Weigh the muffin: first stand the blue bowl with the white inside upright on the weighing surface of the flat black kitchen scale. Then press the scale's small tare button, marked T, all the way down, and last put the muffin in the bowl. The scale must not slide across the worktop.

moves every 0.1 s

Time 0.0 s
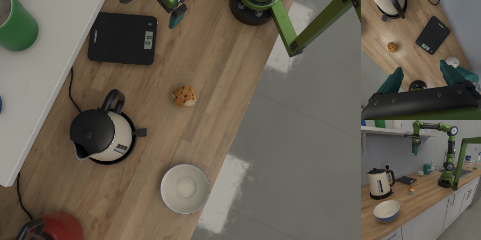C584 R488688336488599500434491575094e560639378

R500500500500500500460
R502503495500498501460
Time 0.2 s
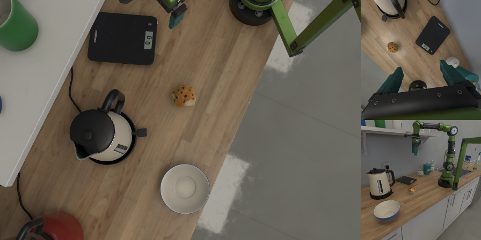C584 R488688336487599500434491574094e560639378

R504508486499494502460
R508514475498490503500
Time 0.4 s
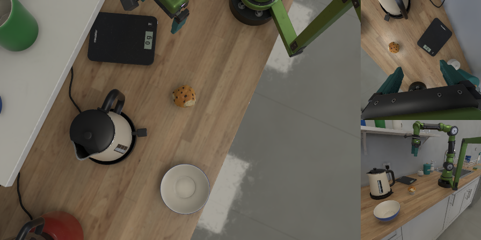C584 R489690332486599499430491571092e561639378

R511519465497486505500
R513522459496484506463
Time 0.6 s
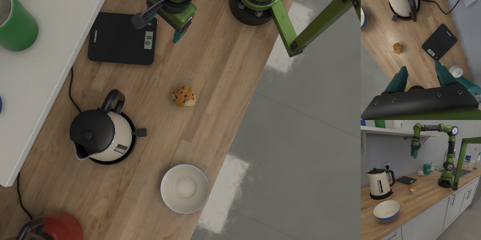C584 R492695324482598495423489563063e561639377

R514523457495483506500
R514524457495482505500
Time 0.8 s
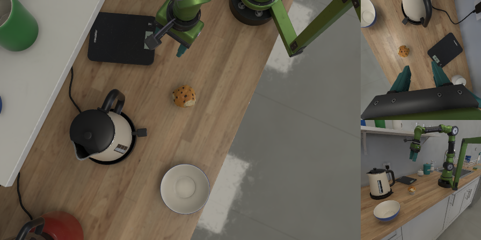C584 R495700314479597489416488553049e561639377

R514524457495482505500
R514524457494483505500
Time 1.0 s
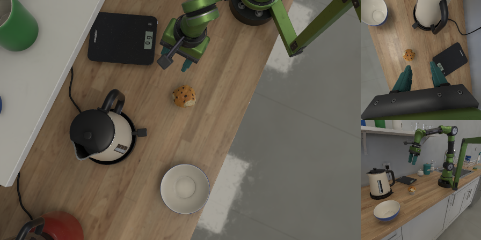C584 R497704308478596485411487544047e560639375

R515524456494483504500
R515523456494482504500
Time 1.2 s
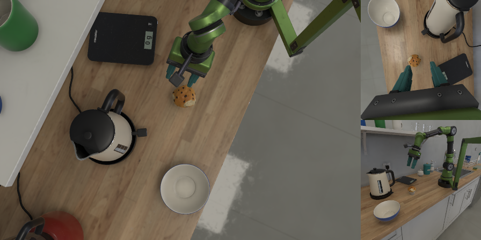C584 R501710296477594476406485531047e558639373

R515523456494482504500
R515523456493483503500
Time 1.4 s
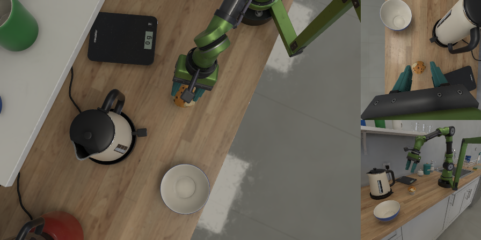C584 R504715286478593469403483519047e555640370

R515523457493483503500
R515524457493482503500
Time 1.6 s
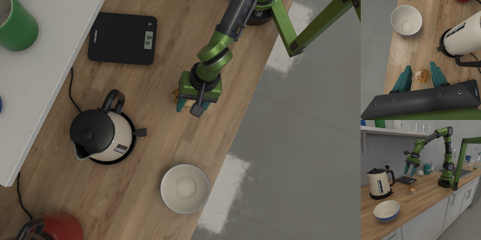C584 R508720277481591462402482507047e552641366

R516524456493482502500
R516524456492482501500
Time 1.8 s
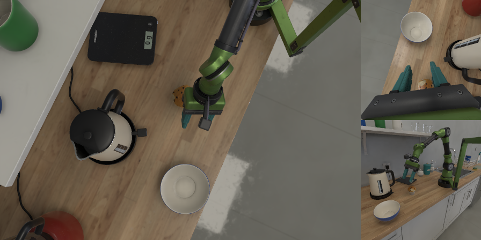C584 R511725268485588456402481495047e548643361

R515524457492483501500
R514525458492483501500
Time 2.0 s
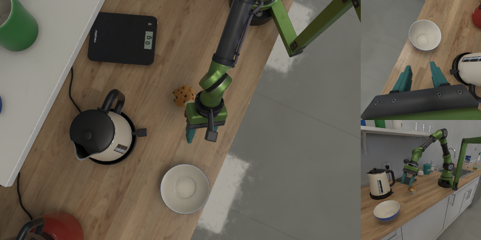C584 R514731259490586449403480484047e543646355

R514526458493482500500
R512526461493484500500
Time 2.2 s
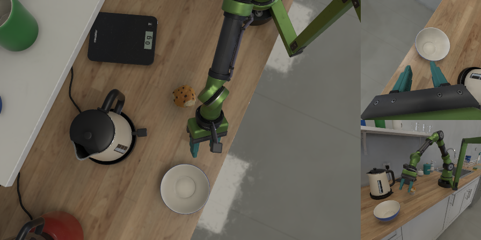C584 R517736250497583445406479473047e537650350

R511525465494486500500
R508522472496491500500
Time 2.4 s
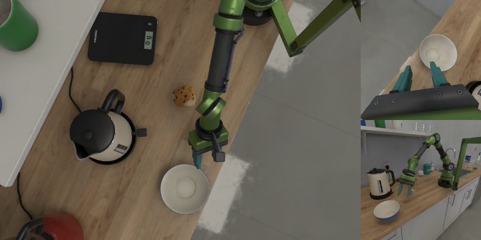C584 R519740244502581442408478467047e532655344

R504517481498496500500
R500511490
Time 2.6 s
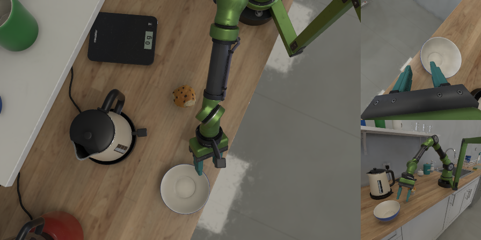C584 R521745240504580441410477464047e530659340

hold
hold
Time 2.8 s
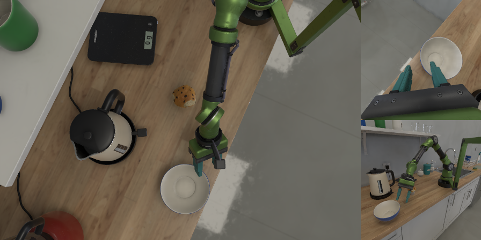C584 R520745239504580440410477464047e529660339

hold
R500500500
R500501499
R500507495
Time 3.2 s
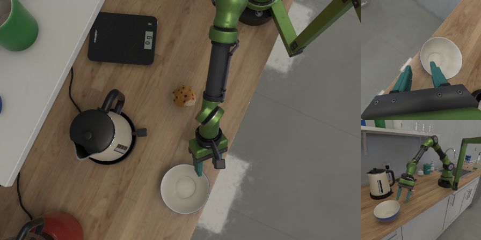C584 R520745239504580440410477464047e529660339

R500513490
R500520486
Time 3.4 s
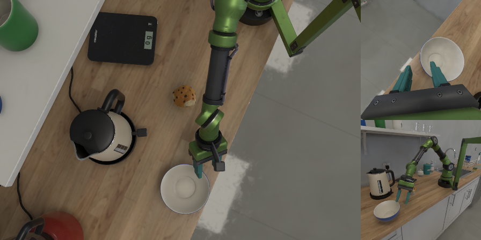C584 R520748237504580441410477464047e529662337

R500523483
R501523483
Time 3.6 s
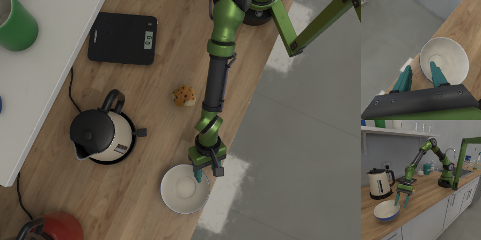C584 R520753233504580441410477464047e528666333

R501520486
R500515489
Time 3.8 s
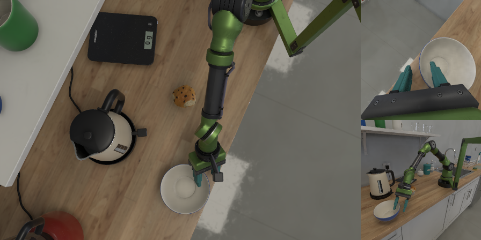C584 R521758230504580441410477464047e528669329

R500510493
R500505496
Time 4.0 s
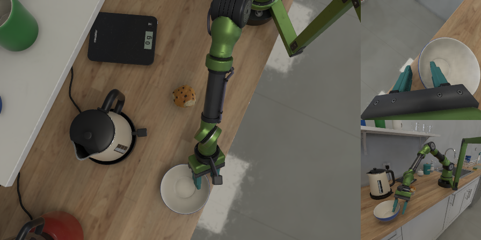C584 R521760229504580441410477464047e528672327

hold
hold
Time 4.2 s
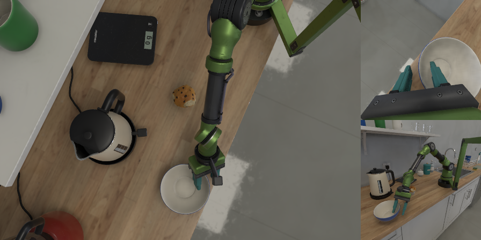C584 R521760228504580441410477464047e528672327

R500499501500500500460
R500499501500500500460
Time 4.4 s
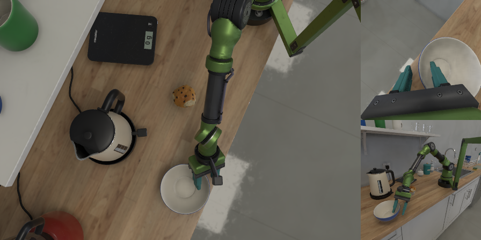C584 R521760228504580441410477464047e528672327

R500500500500500500460
hold
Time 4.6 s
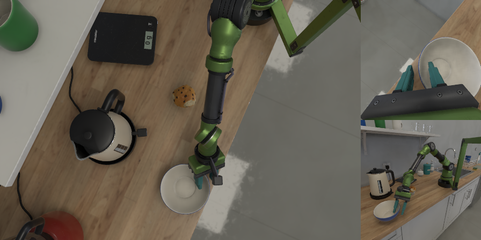C584 R521760228504580440410477464032e528672327

R500500500500500500461
R500500500
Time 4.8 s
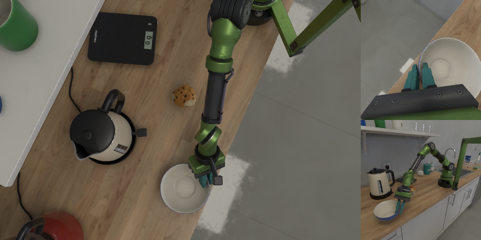C584 R521761229504581441410478464013e528672327

hold
R500498499499500500500
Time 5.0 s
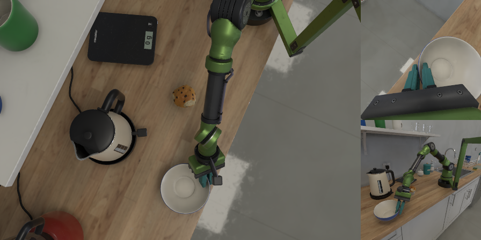C584 R521761228504580441409478464013e528672327

hold
R498493502
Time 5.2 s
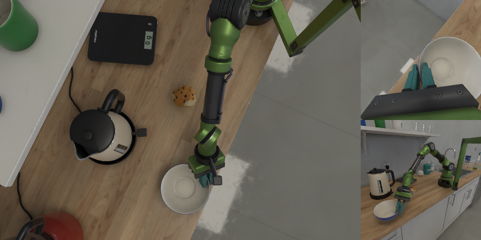C584 R521761228504580440409478464013e527672327

R496486506
R493474511500501501500e499483517
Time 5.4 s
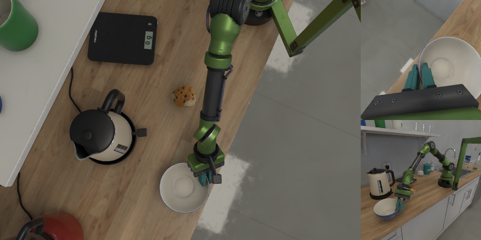C584 R520757230504580440409478464013e527670329

R490463518500503501500
R487456524499507501500
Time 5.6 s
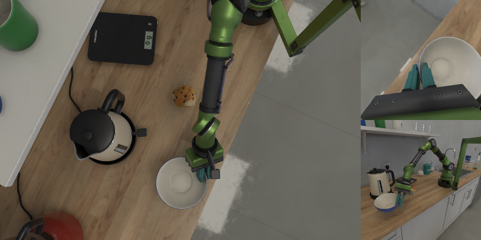C584 R517748234502580440408478467013e527665334

R487457531499511501500
R488464539500514501500
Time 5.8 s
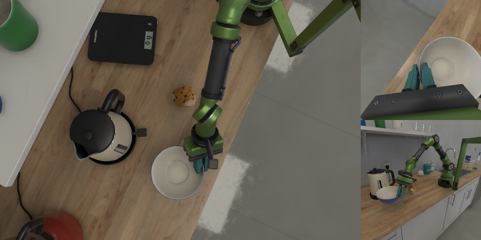C584 R515740242496580440406477476013e531658340

R490473546500515500500
R493483552500515500500
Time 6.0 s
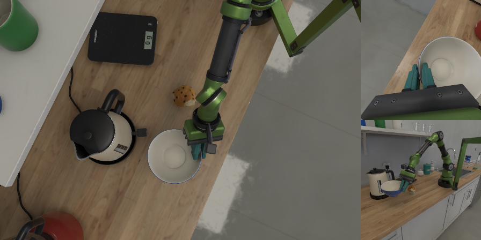C584 R513735249492580440404478484013e537651348

R494491555500515501500
R495496556500515501500
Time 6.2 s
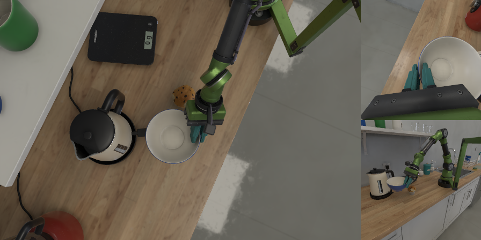C584 R512733261485580442403477495013e543645356

R496499556500515500500
R492500556501515500500
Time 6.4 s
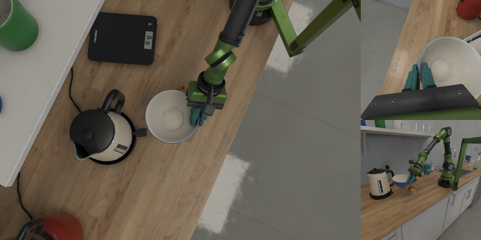C584 R511733275477580444403478508013e550642363

R486500555501515500500
R478500553500515501500
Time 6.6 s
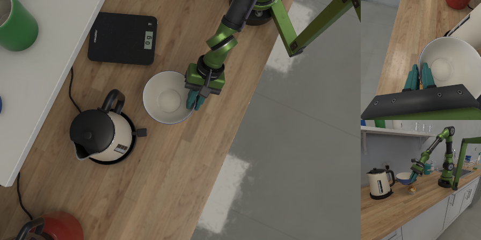C584 R508733287471580447404478519013e555640369

R470500550500515501500
R463500545501515500500
